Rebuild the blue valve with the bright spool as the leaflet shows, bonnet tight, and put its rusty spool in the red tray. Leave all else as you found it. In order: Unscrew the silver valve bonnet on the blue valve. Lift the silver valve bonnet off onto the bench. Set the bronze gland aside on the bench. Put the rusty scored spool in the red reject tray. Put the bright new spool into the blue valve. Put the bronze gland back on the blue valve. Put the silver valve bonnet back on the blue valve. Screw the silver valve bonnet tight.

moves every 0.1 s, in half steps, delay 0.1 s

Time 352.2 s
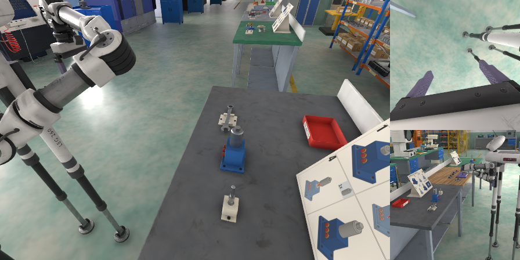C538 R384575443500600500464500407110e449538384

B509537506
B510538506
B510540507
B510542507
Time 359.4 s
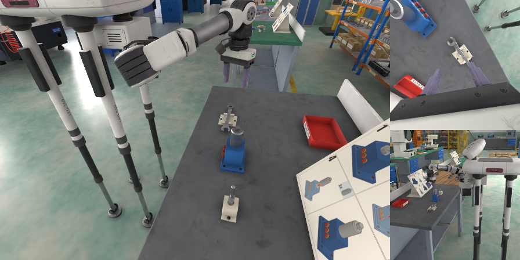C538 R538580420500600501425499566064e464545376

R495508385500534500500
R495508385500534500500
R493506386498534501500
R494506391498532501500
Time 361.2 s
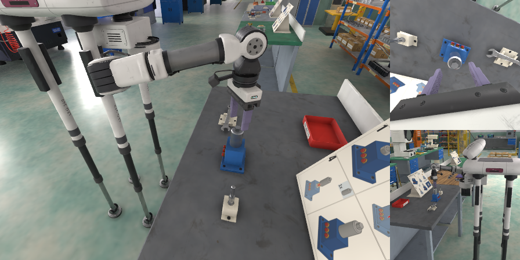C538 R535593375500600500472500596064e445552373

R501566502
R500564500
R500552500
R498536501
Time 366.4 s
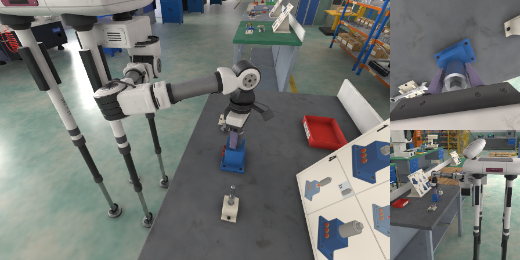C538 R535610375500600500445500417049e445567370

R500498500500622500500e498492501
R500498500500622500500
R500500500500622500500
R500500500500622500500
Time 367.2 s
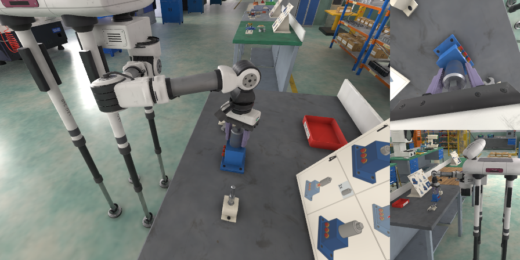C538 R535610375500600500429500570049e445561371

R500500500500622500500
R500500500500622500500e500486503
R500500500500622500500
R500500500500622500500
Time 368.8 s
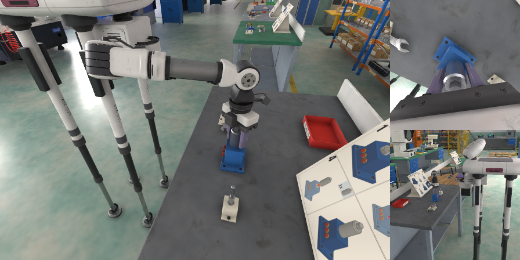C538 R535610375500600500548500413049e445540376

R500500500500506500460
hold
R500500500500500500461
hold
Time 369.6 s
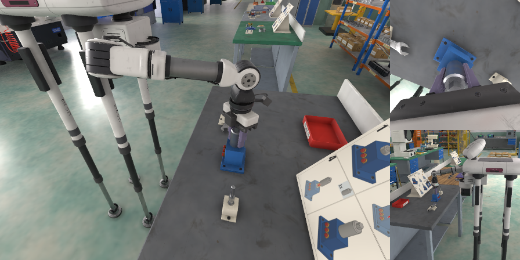C538 R535610375500600500554500416039e445540376

R500500500500384500500e495538486
R500500500500380500500
R500500500500378500500
R500500500500378500500
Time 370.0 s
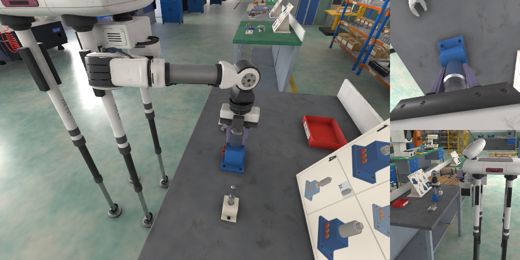C538 R535610375500600500599500483039e444547374

R500500500500378500500
R500500500500378500500
R500500500500378500500
R500500500500378500500e502532493
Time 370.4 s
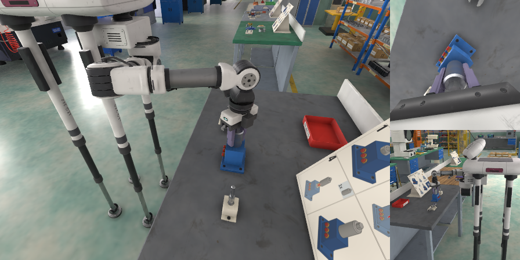C538 R535610375500600500575500566039e444552373

R500500500500378500500
R501500502500378500500
R501500502500378500500
R501500502500378500500
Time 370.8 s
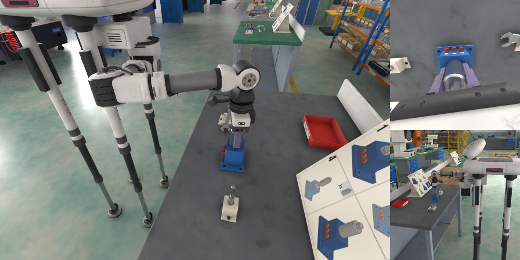C538 R535610375500600500497500600039e444558371

R501500502500378500500
R501500502500378500500
R501500502500378500500
R501500502500378500500
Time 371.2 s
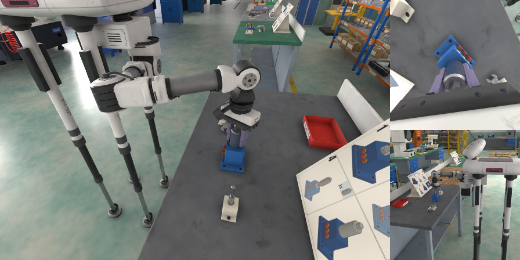C538 R535610375500600500421500561039e445562371

R501500502500378500500
R501500502500378500500
R501500502500378500500
R501500502500378500500
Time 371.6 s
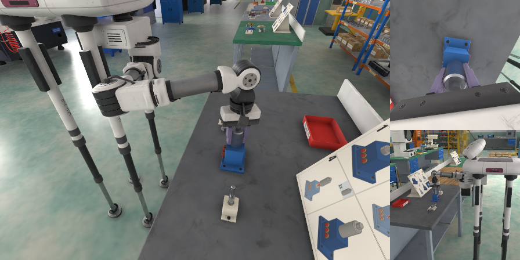C538 R535610375500600500403500478039e445565370

R501500502500378500500
R501500502500378500500e502518499
R500500503500390500500
R500500503500414500500
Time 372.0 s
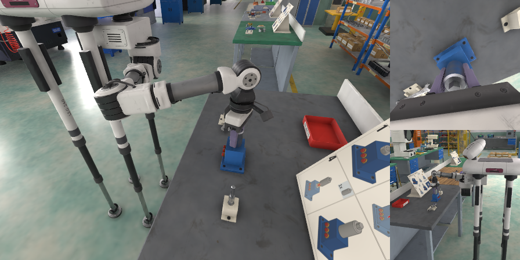C538 R535610375500600500463500407039e446568370

R500500503500444500500
R501500502500474500500
hold
hold
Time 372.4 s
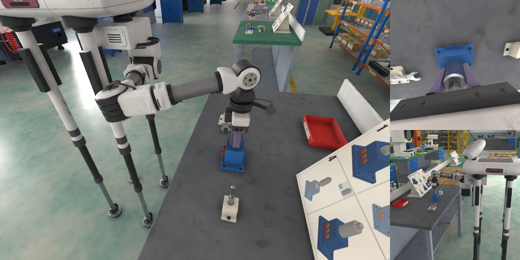C538 R535610375500600500487500401039e446569370

R500500503500500500510
hold
hold
hold
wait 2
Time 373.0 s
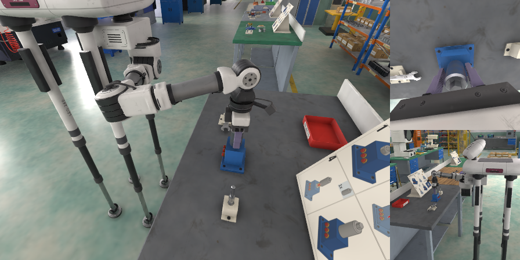C538 R535610375500600500488500401049e446569370

R499500498500506500500
R500500500500526500500
R500500500500552500500e494474502
R502500499500584500500e492460503
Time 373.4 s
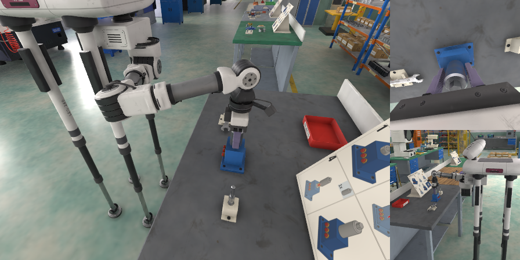C538 R535610375500600500475500403049e446568370

R499500498500608500500
R500500500500618500500
R500500500500620500500
R500500500500622500500
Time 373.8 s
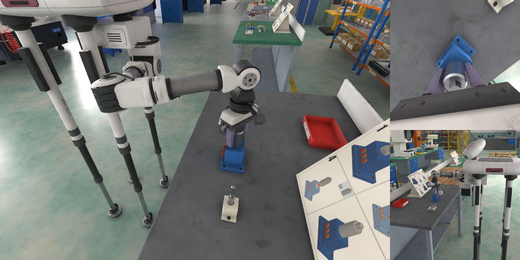C538 R535610375499600500415499448049e445562371

R500500500500622500500
R500500500500622500500
R500500500499622498500
R500500500499622498500
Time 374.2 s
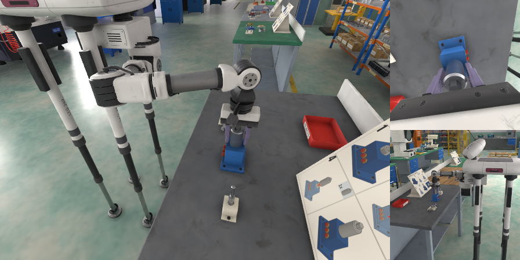C538 R535610375500600500410500543049e444557372

R500500500500622500500
R499500498500622500500
R500498500500622500500e500488503
R500500500500622500500
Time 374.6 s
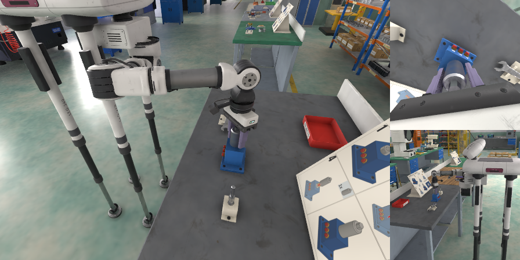C538 R535610375500600500466500594049e444553372

R500500500500622500500
R500500500500622500500
R500500500500620500500
R500500500500620500500
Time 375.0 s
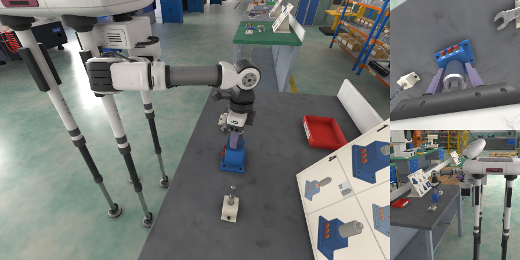C538 R535610375500600500551500586049e444549373

R500498500500622500500
R500500500500622500500e499482506
R500500500500622500500e498510497
R500502500500622500500e498510497
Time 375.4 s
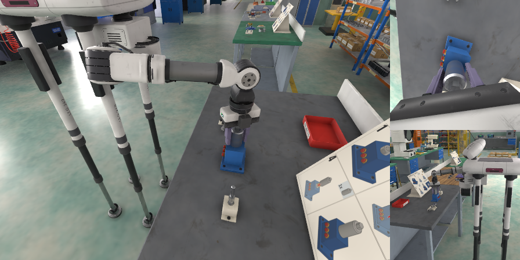C538 R535610375500600500600500504049e444545375

R500500500500622500500e501496502
R500498500500622500500e502502499
R500498500500618500500
R500500500500598500500e502490503
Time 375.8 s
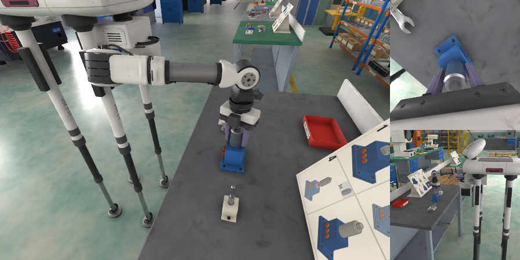C538 R535610375500600500574500433049e444545375

R500500500500572500460
R500502500500538500460
R500500500500514500460
R500500500
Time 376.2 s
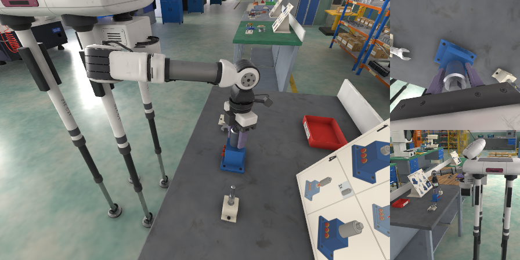C538 R535610375500600500539500408043e444543375

R500500500500498500460
hold
R500500500500496500500
R500498500500476500500
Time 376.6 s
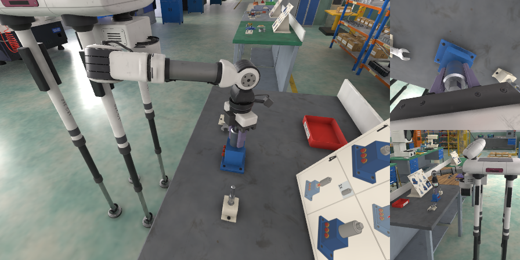C538 R535610375500600500539500408039e444543375

R500498500500448500500
R500498500500416500500
R500498500500392500500
R500498500500382500500
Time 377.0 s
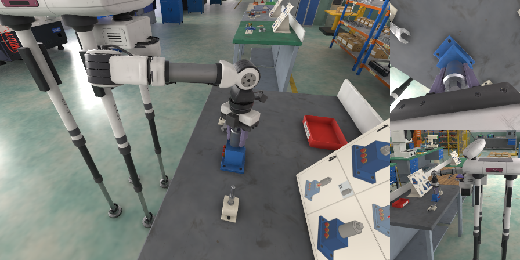C538 R535610375500600500575500434039e444545375

R500500500500378500500
R500500500500378500500e501532492
R500500500500378500500
R500500500500378500500
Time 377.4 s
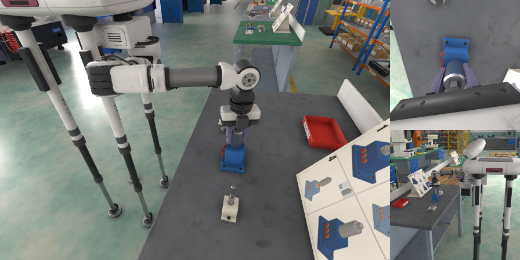C538 R535610375500600500599500516039e444551373

R500500500500378500500
R500500500500378500500
R501500502500378500500
R500500500500378500500
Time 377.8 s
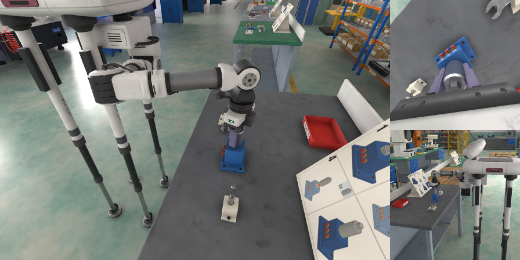C538 R535610375500600500550500587039e444556372

R500500500500378500500e502524496
R500500500500378500500
R501500502500378500500
R501500502500378500500
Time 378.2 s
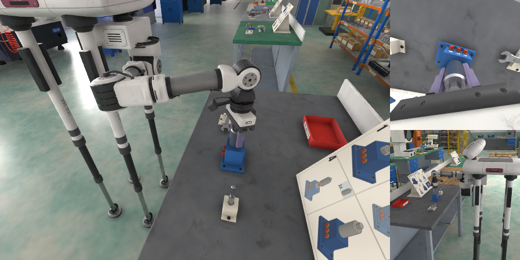C538 R535610375500600500454500589039e445562371

R501500502500378500500
R501500502500378500500
R501500502500378500500
R501500502500378500500
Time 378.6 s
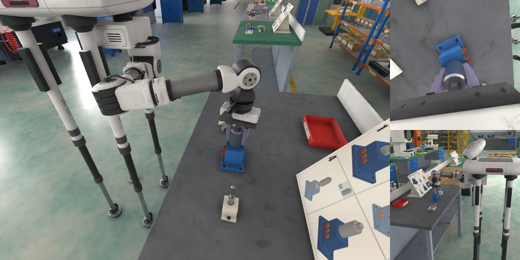C538 R535610375500600500402500521039e445565370

R501500502500378500500
R501500502500378500500e496492501
R501500502500378500500
R501500502500378500500
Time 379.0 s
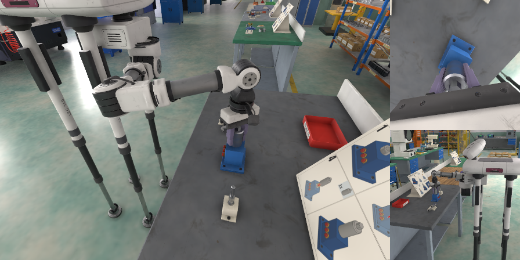C538 R535609375500600500415500447039e445565370

R501500502500382500500
R501500502500402500500
R501500502500428500500
R501500502500460500500
